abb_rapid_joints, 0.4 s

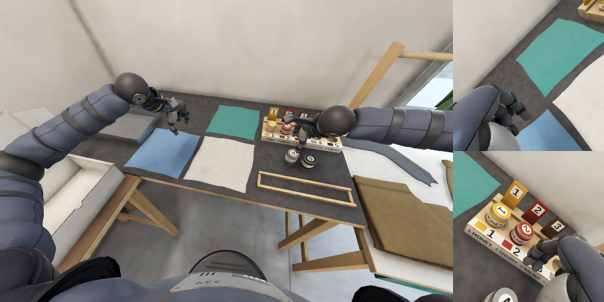R joints 111 53 -119 118 -127 64 -95, 547 -228 973, 5 -1 -100, 99 -14 5, 64, tips 15 7 124, 24 86 126, 6 86 125, -10 40 66, -21 39 59. L joints 67 55 -56 113 63 -77 33, 551 215 1013, 0 0 -100, -95 32 0, 34, tips 15 -13 125, 15 -81 125, 6 -44 74, -10 -40 66, -22 -39 59. Torso joints 684. Base. Head 5 50. Camera 127 7 1391, 64 6 -77, 9 -100 0
T_ROB_R: MoveAbsJ [110.6,53.2,-119.1,118.4,-126.6,64.4,-94.8], vmax, fine, tool0;
T_ROB_R: g_MoveTo 63.9;
T_ROB_R: Set_thumb [14.8,7.2,124.3];
T_ROB_R: Set_index [24.2,85.9,125.5];
T_ROB_R: Set_middle [6.4,86.2,125.2];
T_ROB_R: Set_ring [-9.8,40.0,65.8];
T_ROB_R: Set_little [-21.5,38.9,59.2];
T_ROB_L: MoveAbsJ [66.6,55.0,-56.1,112.6,62.6,-76.7,33.1], vmax, fine, tool0;
T_ROB_L: g_MoveTo 34.2;
T_ROB_L: Set_thumb [14.6,-12.9,124.7];
T_ROB_L: Set_index [14.9,-80.6,125.2];
T_ROB_L: Set_middle [6.1,-43.6,74.1];
T_ROB_L: Set_ring [-10.0,-39.9,65.9];
T_ROB_L: Set_little [-21.7,-38.9,59.2];
Set_torso [684.1];
Set_base [0.0,0.0,0.0];
Set_head [4.9,49.9];

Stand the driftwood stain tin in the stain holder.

T_ROB_R: MoveAbsJ [103.7,53.2,-120.9,119.5,-136.5,62.9,-88.4], vmax, fine, tool0;
T_ROB_R: g_MoveTo 64.0;
T_ROB_R: Set_thumb [14.8,7.1,124.3];
T_ROB_R: Set_index [24.2,86.1,125.6];
T_ROB_R: Set_ring [-9.9,40.0,66.0];
T_ROB_R: Set_little [-21.3,38.9,59.2];
T_ROB_L: g_MoveTo 34.3;
T_ROB_L: Set_thumb [14.7,-13.1,124.7];
T_ROB_L: Set_index [15.0,-81.0,125.3];
T_ROB_L: Set_middle [6.1,-43.6,74.2];
T_ROB_L: Set_ring [-10.0,-39.9,66.0];
T_ROB_L: Set_little [-21.5,-38.8,59.2];
Set_base [-0.3,0.0,0.0];
Set_head [5.0,49.9];
